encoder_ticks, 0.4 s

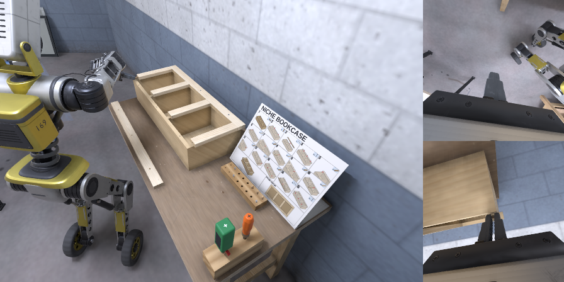R joints 91 -9 -121 52 55 -91 -62, 623 -86 157, 56 -66 -50, 77 64 0, 6. L joints 90 75 -71 125 102 -106 -3, 330 298 252, -1 0 -100, -82 -57 1, 0. Torso joints 360. Base. Camera -607 -742 810, 74 10 -66, 15 -99 1
3082,1949,675,2638,2670,1010,1340,6,3069,2900,1244,3475,3204,846,2017,0,360,0,0,2048

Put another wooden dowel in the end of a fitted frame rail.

3081,1951,673,2634,2666,1015,1339,0,3070,2899,1243,3475,3205,845,2017,0,360,0,0,2048
